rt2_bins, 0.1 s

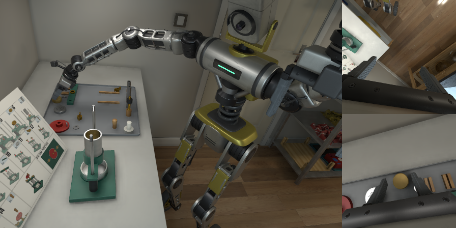R 466 -679 51, 46 -29 -84, -54 -84 0, 61. L 415 342 535, 0 0 -100, 0 100 0, 110. Base. Camera 813 385 739, -62 -53 -57, -72 67 17

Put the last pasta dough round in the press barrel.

0 128 128 123 128 128 128 114 128 128 128 128 128 128 0 128 128 128
